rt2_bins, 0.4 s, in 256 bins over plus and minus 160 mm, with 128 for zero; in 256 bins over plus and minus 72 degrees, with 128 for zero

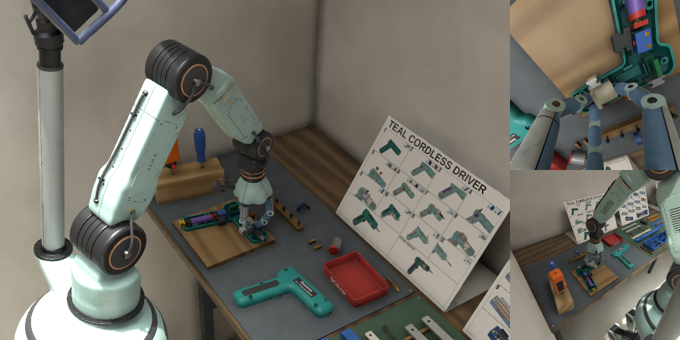R 374 99 45, -1 -1 -100, 88 48 -1, 28, tips 0 -12 146, 36 21 149, -11 6 147. Base. Camera -339 -1124 1263, 41 69 -59, 86 -51 0

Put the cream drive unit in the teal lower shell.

0 127 129 129 129 128 126 231 128 128 128 128 128 128 128 128 128 128 128 128
